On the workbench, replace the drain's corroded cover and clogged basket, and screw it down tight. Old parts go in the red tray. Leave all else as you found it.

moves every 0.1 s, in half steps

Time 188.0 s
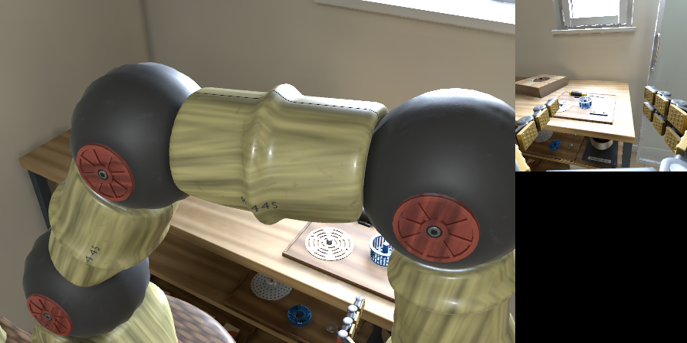C535 R551656386536507593593497464132e529547320

R497496500
B503502500
B512506500
R497498500 B523513500
B533518499
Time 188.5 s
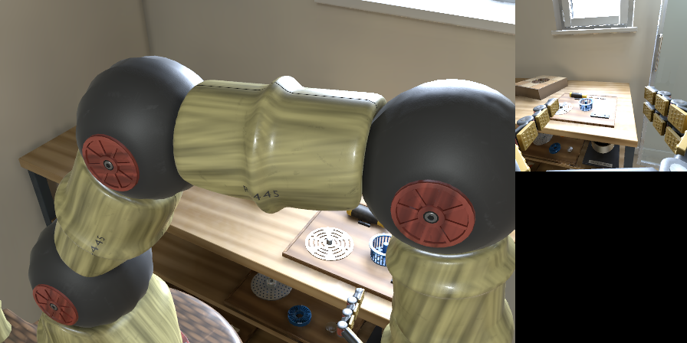C535 R552656392536507593593497464132e529547325

B538521499
B539521500
B534519500
B527515500
B516509500
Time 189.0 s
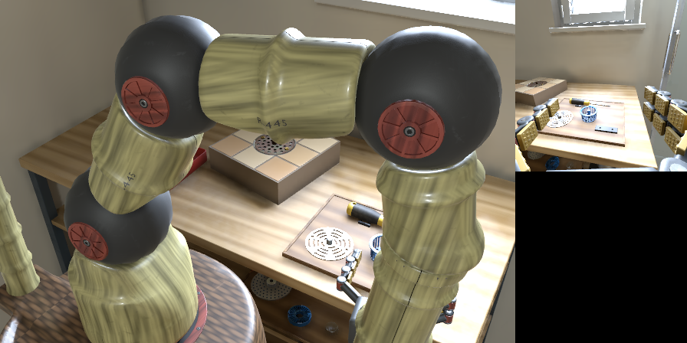C535 R554657413536507593593497464132e531547345

hold
hold
R497496498
hold
hold
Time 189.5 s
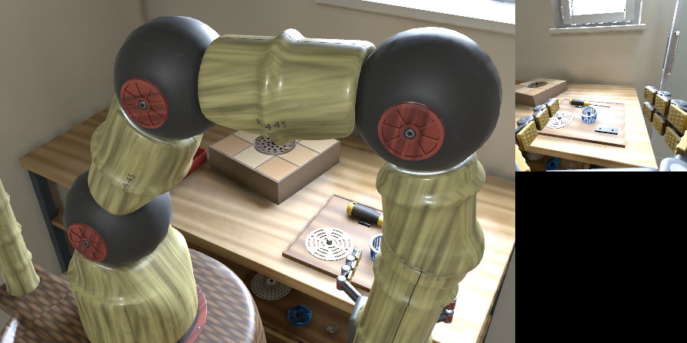C535 R554656412536507593593497464132e531547347

hold
hold
hold
R495494526470496490460
R495494554437490481460
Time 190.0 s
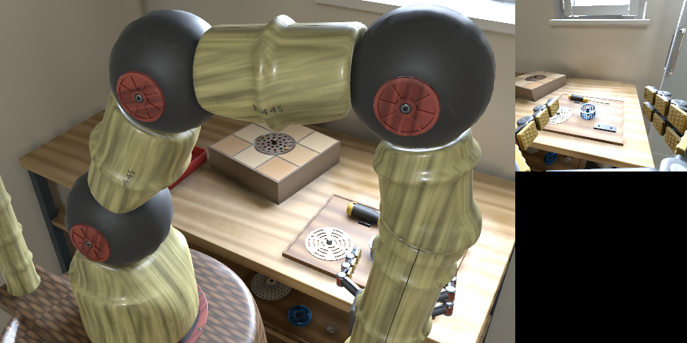C535 R554656416535518592594489466132e530544350

R492492568415482480460
R488498560411478486500
R490500547410472493460
R493500537414468499460
R500498527427468501460
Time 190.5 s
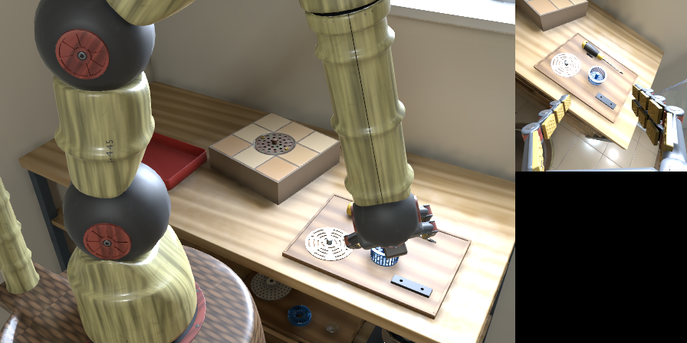C535 R552657430519576562595470508097e503509382

R500498520446474502460
R498500516458476504460
R495498516462478504460
R496498519464476505500
R493498522466474505500
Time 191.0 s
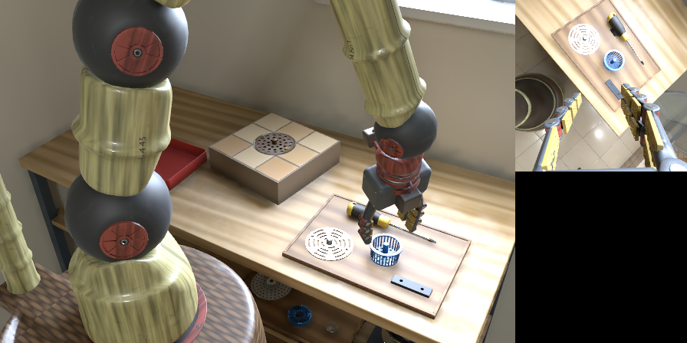C535 R552657435506594533591482537064e499501394

R493500522468470506500
R492498521470470507500
R493498520468470509500
R493498532467454511500
R492498548465432517500
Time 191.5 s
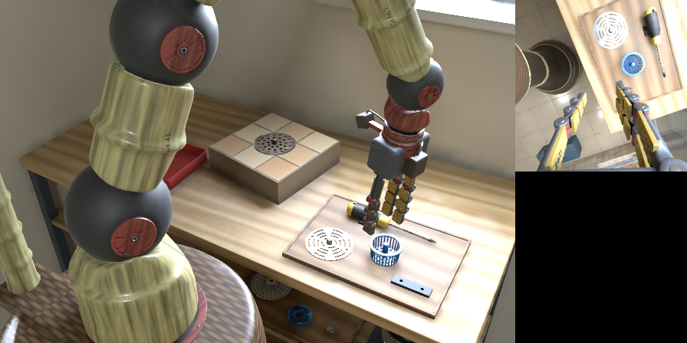C535 R551657442491600505573503568050e502503406

R492498564474414515500
R494498572490404513500
R491498573506400509500
R489494572511400508500
R491496570514402508500
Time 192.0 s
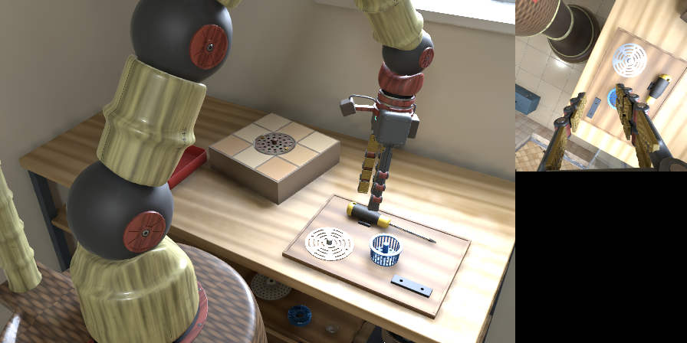C535 R550657459486598489504511599050e506510422

R494496572514402508500
R495500574513402510500
R495502574513400510500
R495504574513400510500
R494506572513402510500
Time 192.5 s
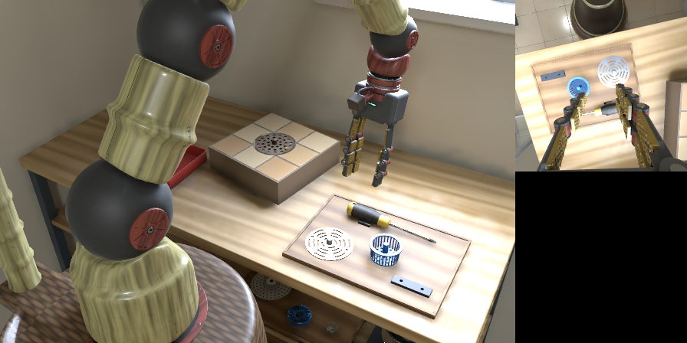C535 R549658480487598488420497560050e506515432

R493512570510402503500
R495520568509402494500
R496530566505402484500
R498536563497404473500
R498546553486408465500
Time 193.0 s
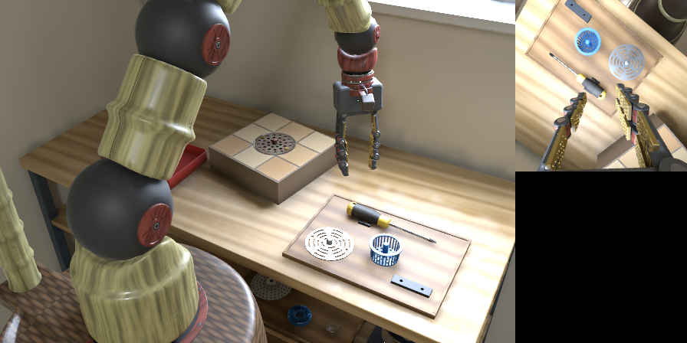C535 R549666497510599486403506478050e501521445

R497556545474414461500
R498564536460420463500
R501572526449428465500
R504570515447442471500
R502562504453456480500
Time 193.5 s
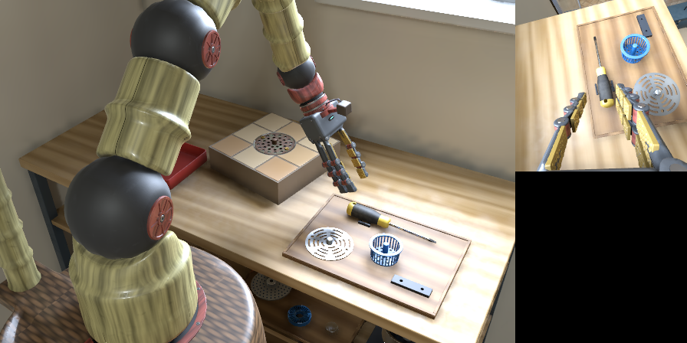C535 R549682505546584470435508424050e492540466

R503540500468474489500
hold
R502500494500498497500
hold
hold
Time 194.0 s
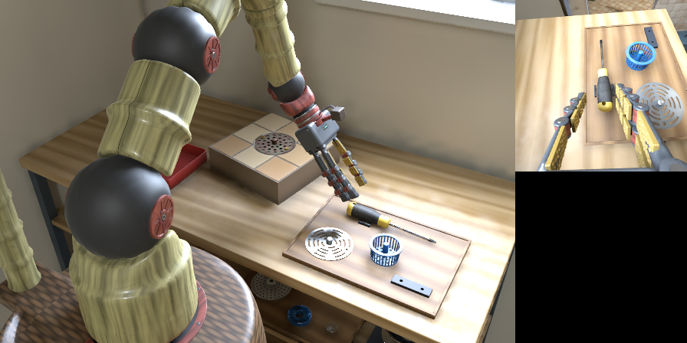C535 R549687505554576465445500416050e490548472

hold
hold
hold
R501494496
hold
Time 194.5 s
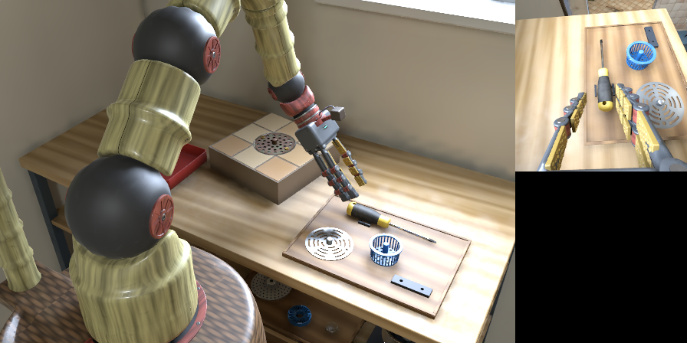C535 R549687505554576465445500416050e490548472

hold
hold
R504500495
R513510482
R524522471500498500500
R527532467
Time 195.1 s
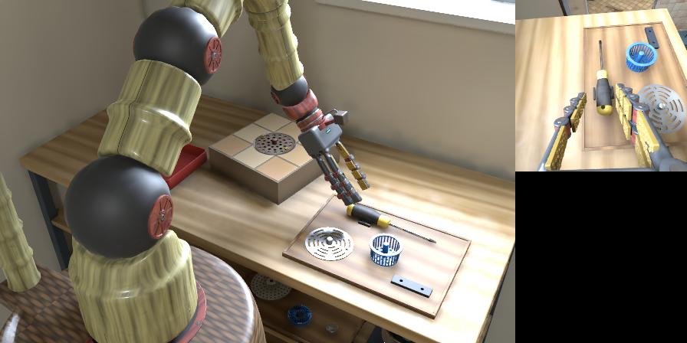C535 R551690503554576465445500416050e492549472

R523536475
R513538485
R505534494
R500522497
hold
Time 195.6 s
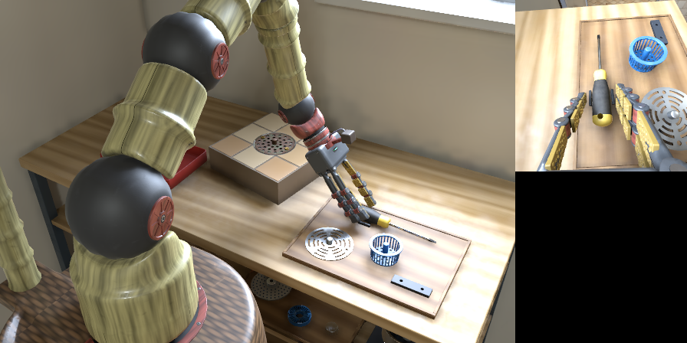C535 R554699500554576465446500416050e495555474

hold
hold
R500496497
hold
R498496499
